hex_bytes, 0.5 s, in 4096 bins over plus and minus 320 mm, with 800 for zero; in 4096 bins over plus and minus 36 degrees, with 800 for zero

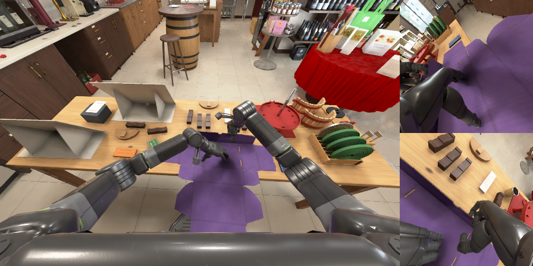R 166 592 431, 0 93 -38, 0 38 93, 27, tips 16 18 107, 16 78 108, 6 43 74, -9 40 66, -22 39 60. L 79 652 331, 4 100 1, -100 4 -1, 96, tips 15 17 121, 21 -106 124, 3 -109 125, -13 -107 122, -28 -104 102. Base. Head 0 52. Camera 1465, 0 78 62, 100 0 0

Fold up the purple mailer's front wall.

8177168E6800800800BFC8008008008017FA7FD8008008008008008008008008008038017FF80080080006980080080080080080080580A800800800800800800800800800800800800
